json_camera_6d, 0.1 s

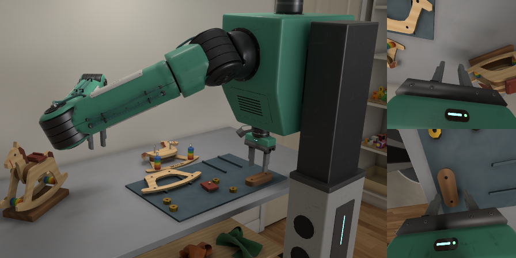R 240 137 1561, -3 95 31, -64 -25 72, 56. L -330 53 1436, -1 95 31, -77 19 -61, 34. Base. Camera 673, 2 -95 -31
{"right": {"position": [0.240, 0.137, 1.561], "rotation": [-0.767, 0.180, -0.616, -0.641, -0.254, 0.724], "gripper": 0.056}, "left": {"position": [-0.330, 0.053, 1.436], "rotation": [0.636, 0.246, -0.731, -0.772, 0.190, -0.607], "gripper": 0.034}, "base": [0.000, 0.000, 0.000]}

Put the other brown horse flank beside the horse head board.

{"right": {"position": [0.247, 0.140, 1.557], "rotation": [-0.767, 0.183, -0.615, -0.642, -0.249, 0.725], "gripper": 0.056}, "left": {"position": [-0.331, 0.053, 1.436], "rotation": [0.636, 0.245, -0.732, -0.772, 0.190, -0.607], "gripper": 0.034}, "base": [0.000, 0.000, 0.000]}
